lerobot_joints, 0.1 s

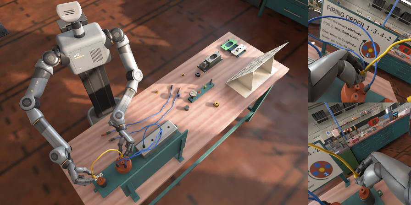R joints 49 58 -66 67 27 3 124, 788 -273 1037, 43 78 -45, 88 -47 3, 8, tips 14 31 124, 24 56 126, 6 54 124, -14 43 56. L joints 43 11 -50 68 -23 -46 142, 749 -67 1031, 60 -65 -47, -74 -67 -3, 8, tips 14 -30 123, 24 -55 126, 6 -54 124, -14 -43 56. Torso joints 735. Base. Camera 1266 -107 2282, -50 24 -83, 48 88 -3
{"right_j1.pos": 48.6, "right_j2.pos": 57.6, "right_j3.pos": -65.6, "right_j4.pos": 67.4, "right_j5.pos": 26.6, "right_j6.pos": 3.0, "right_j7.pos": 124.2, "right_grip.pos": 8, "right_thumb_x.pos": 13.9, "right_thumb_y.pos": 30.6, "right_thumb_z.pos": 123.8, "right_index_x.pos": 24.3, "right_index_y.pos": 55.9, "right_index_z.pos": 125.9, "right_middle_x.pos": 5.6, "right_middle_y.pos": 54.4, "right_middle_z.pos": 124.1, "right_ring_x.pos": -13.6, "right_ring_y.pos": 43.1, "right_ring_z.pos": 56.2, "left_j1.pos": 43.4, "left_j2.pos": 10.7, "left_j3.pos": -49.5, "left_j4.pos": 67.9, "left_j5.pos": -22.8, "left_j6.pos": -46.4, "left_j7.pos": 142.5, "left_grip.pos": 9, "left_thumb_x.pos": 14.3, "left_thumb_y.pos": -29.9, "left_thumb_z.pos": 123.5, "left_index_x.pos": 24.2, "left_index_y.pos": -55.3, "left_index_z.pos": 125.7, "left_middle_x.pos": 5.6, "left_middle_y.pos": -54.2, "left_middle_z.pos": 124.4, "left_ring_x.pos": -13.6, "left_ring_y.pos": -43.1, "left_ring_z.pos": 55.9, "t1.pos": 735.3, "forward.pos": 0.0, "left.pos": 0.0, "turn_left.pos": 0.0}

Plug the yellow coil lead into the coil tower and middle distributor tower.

{"right_j1.pos": 49.4, "right_j2.pos": 56.6, "right_j3.pos": -66.2, "right_j4.pos": 66.0, "right_j5.pos": 26.9, "right_j6.pos": 3.1, "right_j7.pos": 124.2, "right_grip.pos": 0, "right_thumb_x.pos": 18.9, "right_thumb_y.pos": 49.6, "right_thumb_z.pos": 117.8, "right_index_x.pos": 23.3, "right_index_y.pos": 40.9, "right_index_z.pos": 119.9, "right_middle_x.pos": 5.6, "right_middle_y.pos": 50.5, "right_middle_z.pos": 122.1, "right_ring_x.pos": -13.4, "right_ring_y.pos": 43.2, "right_ring_z.pos": 56.2, "left_j1.pos": 44.3, "left_j2.pos": 10.4, "left_j3.pos": -49.7, "left_j4.pos": 66.1, "left_j5.pos": -22.8, "left_j6.pos": -45.6, "left_j7.pos": 143.2, "left_grip.pos": 0, "left_thumb_x.pos": 19.3, "left_thumb_y.pos": -46.9, "left_thumb_z.pos": 118.5, "left_index_x.pos": 23.2, "left_index_y.pos": -42.3, "left_index_z.pos": 120.7, "left_middle_x.pos": 5.6, "left_middle_y.pos": -49.2, "left_middle_z.pos": 121.4, "left_ring_x.pos": -13.5, "left_ring_y.pos": -43.1, "left_ring_z.pos": 55.8, "t1.pos": 733.9, "forward.pos": 0.0, "left.pos": 0.0, "turn_left.pos": 0.0}
